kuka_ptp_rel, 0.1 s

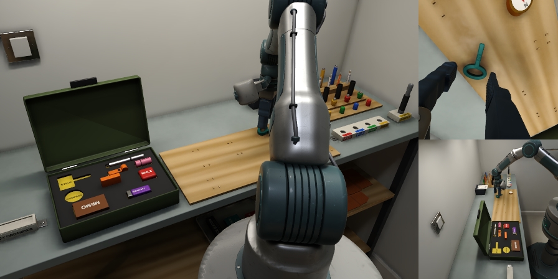R joints 31 52 80 2 53 -74, 572 -321 917, -7 7 -99, -66 74 10, 60. Torso joints 244. Base. Camera -265 309 1572, 73 -37 -57, -44 -90 2

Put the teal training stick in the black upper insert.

PTP_REL {A1 -0.08, A2 -0.11, A3 0.19, A4 0.01, A5 -0.09, A6 0.07}
